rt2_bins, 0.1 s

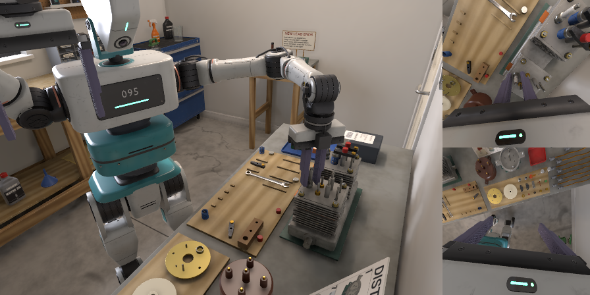R 420 -200 461, 0 0 -100, 0 -100 0, 128. L 543 330 170, 0 0 -100, 38 92 0, 24. Base. Camera 953 -205 652, -73 46 -50, 55 83 -5

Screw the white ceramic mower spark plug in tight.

0 128 128 128 128 128 128 0 128 128 128 128 128 172 207 128 128 128
